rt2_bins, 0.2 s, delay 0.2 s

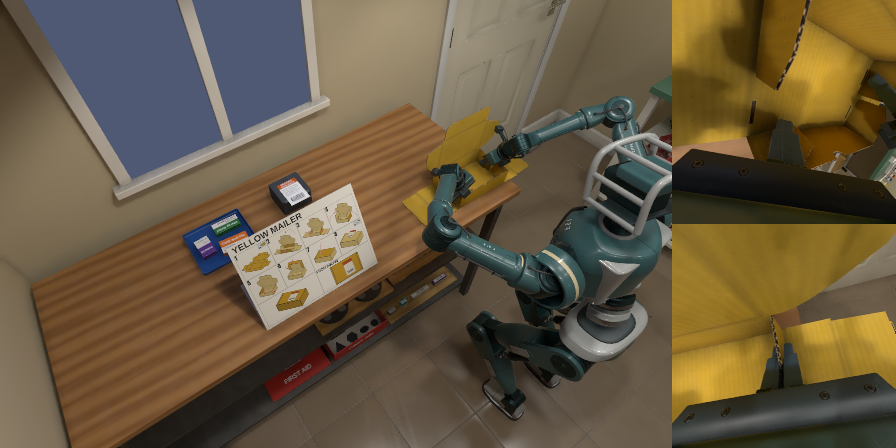R 562 -115 888, 56 0 -83, -1 -100 -1, 3. L 478 75 889, 0 -50 -87, -2 -87 50, 0. Base. Camera -163 1001 2095, 53 -31 -79, -56 -83 -5

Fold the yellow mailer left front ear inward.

0 128 128 128 128 128 128 243 148 140 131 117 113 137 245 128 128 128
